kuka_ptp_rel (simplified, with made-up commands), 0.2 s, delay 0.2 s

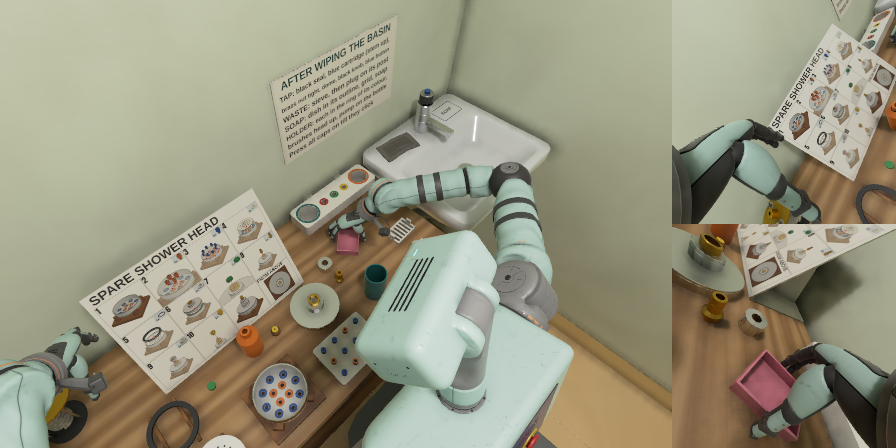R joints 68 76 -67 105 91 -44 17, 549 -238 21, 0 0 -100, 75 66 0, 75, tips 13 -4 105, 20 83 105, 6 83 105. L joints 73 99 -32 99 130 -90 32, 520 381 314, 0 0 -100, -94 34 0, 81, tips 13 10 103, 18 -89 104, 3 -90 105. Torso joints 166. Base. Camera 74 220 968, 45 -39 -80, -69 -72 -4

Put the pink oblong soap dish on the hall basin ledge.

R: GRIP(65.8)
R: SET_thumb({thumb_x 0.0, thumb_y 2.0, thumb_z 0.0})
R: SET_index({index_x 0.0, index_y -2.0, index_z 0.0})
R: SET_middle({middle_x 0.0, middle_y -2.0, middle_z 0.0})
